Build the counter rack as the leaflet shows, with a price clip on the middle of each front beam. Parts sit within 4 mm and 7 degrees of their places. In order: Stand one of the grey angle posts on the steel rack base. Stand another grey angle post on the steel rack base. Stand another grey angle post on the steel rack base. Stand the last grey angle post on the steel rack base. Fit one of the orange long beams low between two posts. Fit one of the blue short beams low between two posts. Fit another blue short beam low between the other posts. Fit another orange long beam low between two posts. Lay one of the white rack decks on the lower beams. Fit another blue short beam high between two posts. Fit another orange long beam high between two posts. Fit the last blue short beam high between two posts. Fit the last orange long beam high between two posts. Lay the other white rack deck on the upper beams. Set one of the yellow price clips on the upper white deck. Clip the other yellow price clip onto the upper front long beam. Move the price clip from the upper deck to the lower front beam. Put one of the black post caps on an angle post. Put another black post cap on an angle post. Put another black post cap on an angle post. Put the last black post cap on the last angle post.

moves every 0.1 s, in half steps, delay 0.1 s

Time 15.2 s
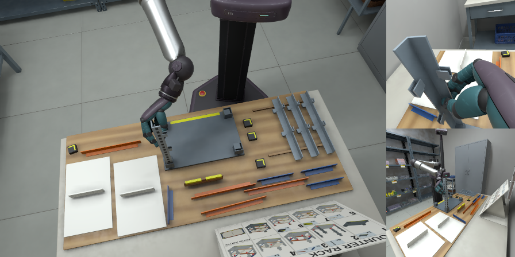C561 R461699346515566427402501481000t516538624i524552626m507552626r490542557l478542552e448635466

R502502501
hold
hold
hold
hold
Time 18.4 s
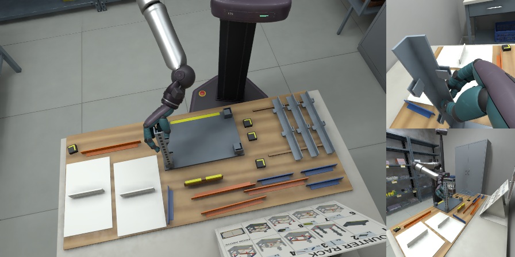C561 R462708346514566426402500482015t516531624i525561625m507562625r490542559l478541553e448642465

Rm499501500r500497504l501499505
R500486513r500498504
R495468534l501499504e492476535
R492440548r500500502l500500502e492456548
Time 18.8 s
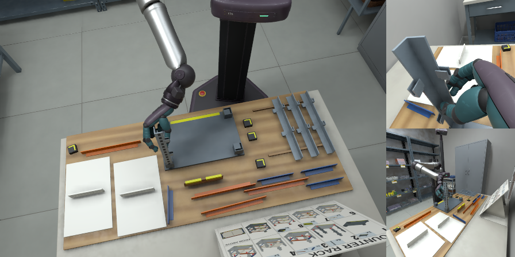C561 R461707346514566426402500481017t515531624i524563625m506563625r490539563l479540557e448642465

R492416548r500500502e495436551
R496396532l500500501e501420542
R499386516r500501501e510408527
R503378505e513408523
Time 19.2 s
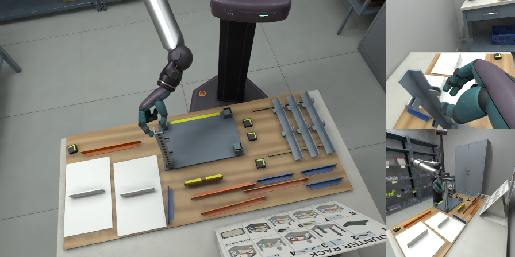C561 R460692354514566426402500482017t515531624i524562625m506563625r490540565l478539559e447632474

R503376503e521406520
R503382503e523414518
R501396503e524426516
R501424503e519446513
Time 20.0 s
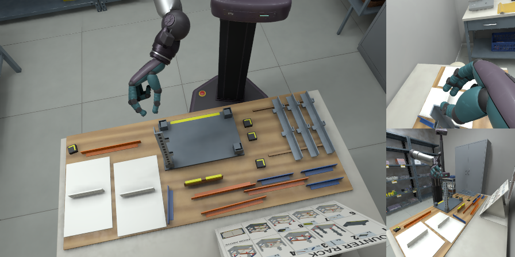C561 R460664354514566426402500482017t515531624i524562625m506563625r490540566l479539560e453609479

hold
R503496503
R503486503e500490500
R501472503e498474499
R501456503e498458499
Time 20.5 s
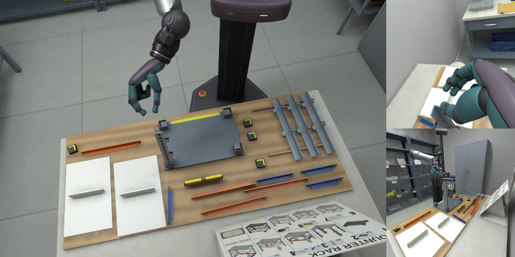C561 R460663354514566426402500482017t515531624i524562625m506563625r490540566l479539560e453608479

R501442503e500446500
R503432503e504436501
R501430503e504436501
R501438503e502440501
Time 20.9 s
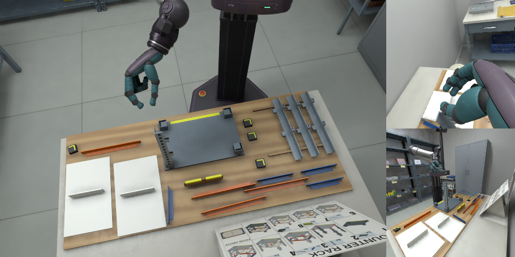C561 R460653354514566426402500482017t515531624i524562625m506563625r490540566l479539560e453599479

R501444503e500446500
R501446503e500446500
R501444503e500446500
R501444503e500446500
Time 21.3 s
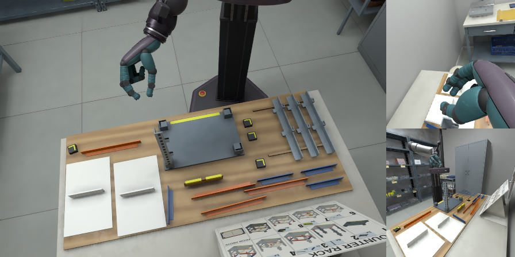C561 R460643354514566426402500482017t515531624i524562625m506563625r490540566l479539560e453589479

R503444503e500446500
R503446503e501448498
R503450503e499450497
R502458501e497456497
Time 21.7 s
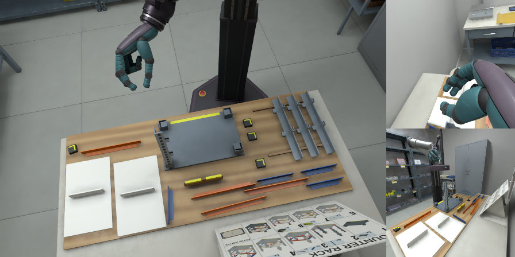C561 R460633354514566426402500482017t515531624i524562625m506563625r490540566l479539560e453577479

R502472501e497470497
Re497488497
hold
hold
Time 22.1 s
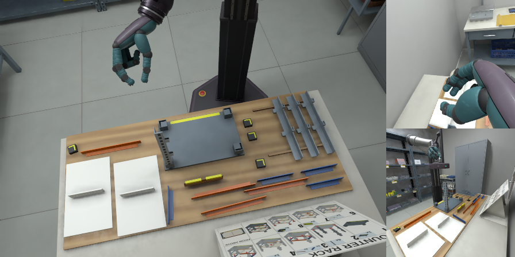C561 R460630354514566426402501482017t515531624i524562625m506563625r490540566l479539560e453574479

hold
B500499504
B502497517
B504493534
B506489550
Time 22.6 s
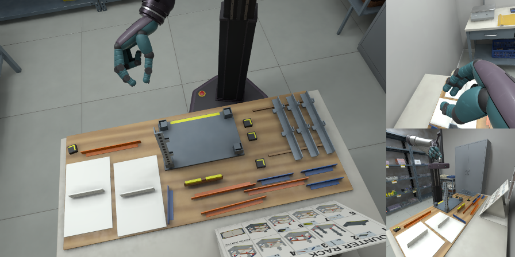C561 R462629352515566427402500480017t515531624i524562625m506563625r490540566l479539560e452574477

B507487560
B508487565
B508487565
R503498503 B507488559
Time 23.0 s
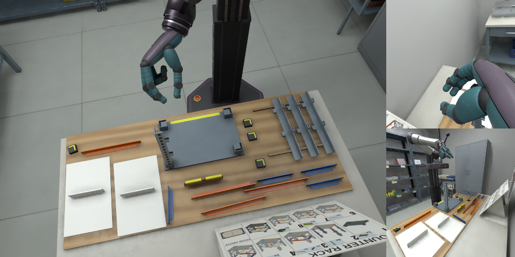C561 R486629338529566431408501462017t515531624i524562625m506563625r490540566l479539560e453574457

B505490547
B503494531
B501497513
hold
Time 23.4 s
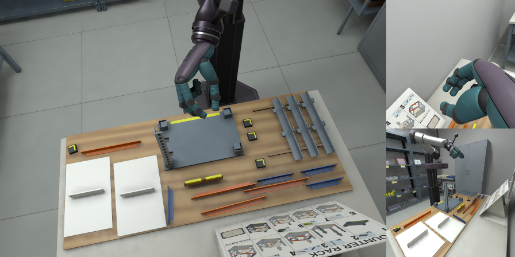C561 R502630332537566435413501451017t515531624i524562625m506563625r490540566l479539560e454574448

hold
hold
hold
hold
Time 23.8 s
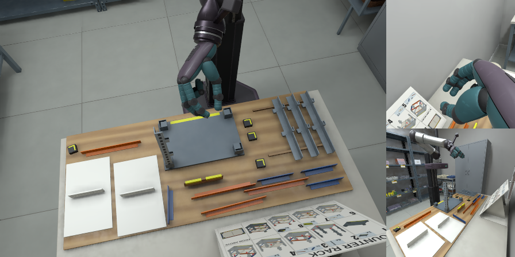C561 R502629332537566435413500451017t515531624i524562625m506563625r490540566l479539560e454574448

hold
R513512511504488506500
R526526517508478509500
R537538523512466515500
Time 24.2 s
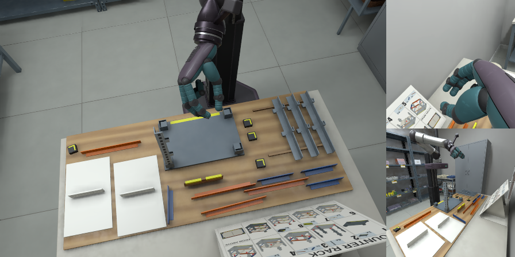C561 R504632333539568438416499446017t515531624i524562625m506563625r490540566l479539560e454573448

R542542525513462517500
R544546525513460517500
R545546528515460518500e509488492
R545546528515460518500e512486489
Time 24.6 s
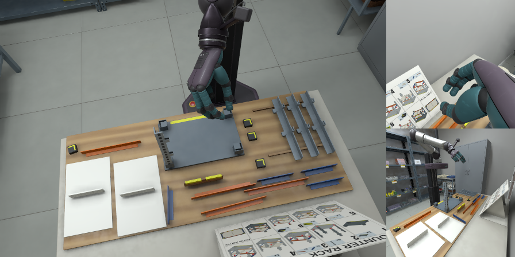C561 R510639337544576452429497430017t515531624i524562625m506563625r490540566l479539560e455571448

R546546526515458518500e518480483
R546546526513458517500
R546546526513458517500
R548548527513460519500
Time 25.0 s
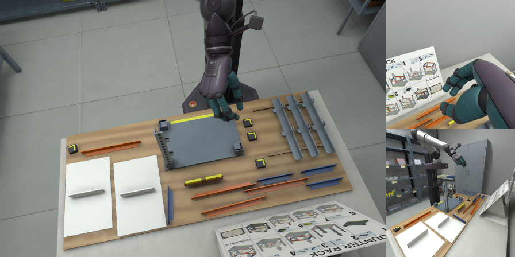C561 R518648342545584471449497414017t515531624i524562625m506563625r490540566l479539560e458569445

R548548527510460520500
R550548527508460522500
R549548529506458521500e527494465
R549548529503458522500
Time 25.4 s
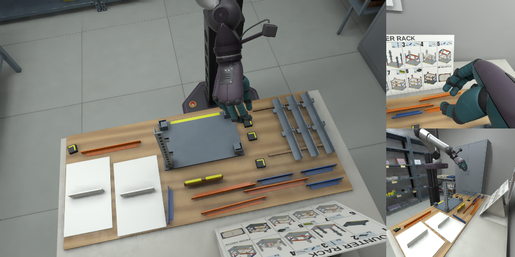C561 R527658347538592488474498403017t515531624i524562625m506563625r490540566l479539560e465565438

R547548529501460522500
R549548529501460523500
R549548529501460523500
R549550529501460523500
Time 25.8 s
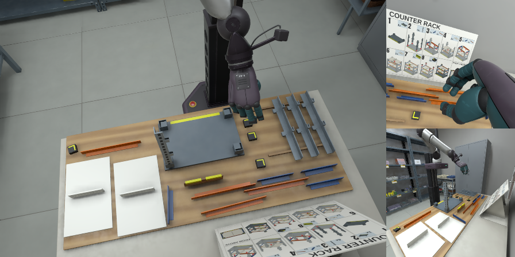C561 R534666351529596496496497400017t515531624i524562625m506563625r490540566l479539560e468565433

R549550529499460523500e529514459
R549550531499460523500e527518458
R549548531497458522500
R549548531495458521500
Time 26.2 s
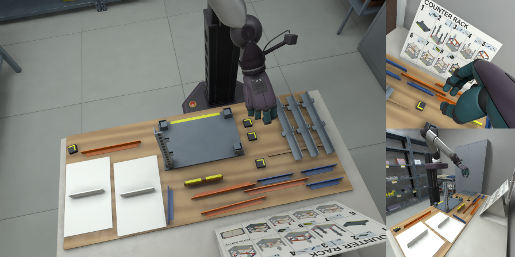C561 R542675356515599501521498402017t515531624i524562625m506563625r490540566l479539560e473567425

R551550532493460521500
R551550532491460520500
R551550532487460519500
R548550533485460518500e509556467
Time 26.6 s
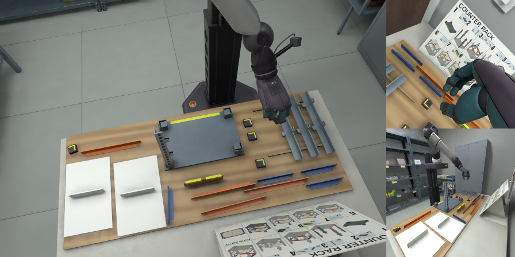C561 R552685362501600498548498412017t515531624i524562625m506563625r490540566l479539560e478574417

R547550535486460516500e508558469
R547550535486460516500e513558468
R548550533484458518500e520554467
R546550532484458518500e523554468
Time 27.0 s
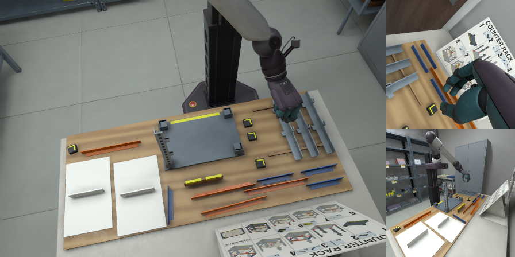C561 R559693366493599490565497424017t515531624i524562625m506563625r490540566l479539560e480581412

R546550532484460516500
R545550534484460516500
R545550534483460513500
R545552534481458513500
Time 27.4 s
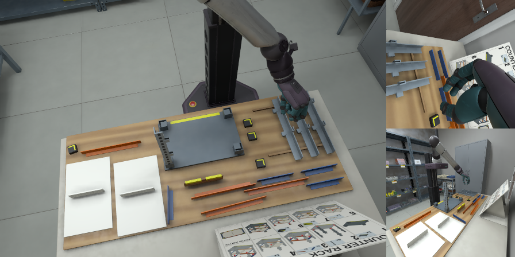C561 R568703372486596476584499446017t515531624i524562625m506563625r490540566l479539560e485593406

R545552534480460508500
R545552536478460508500e508578488
R543550535477460505500
R543550535476460502500
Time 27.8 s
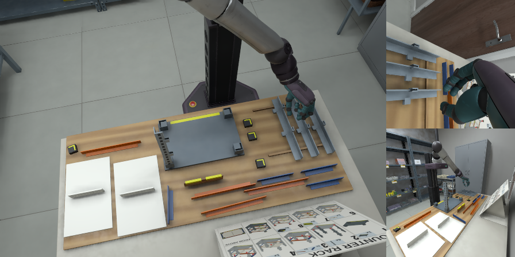C561 R575711376488592463594498466017t515531624i524562625m506563625r490540566l479539560e488601403

R542552533476460502500
R541552535478458503500
R542552533478458503500
R542552533478458503500
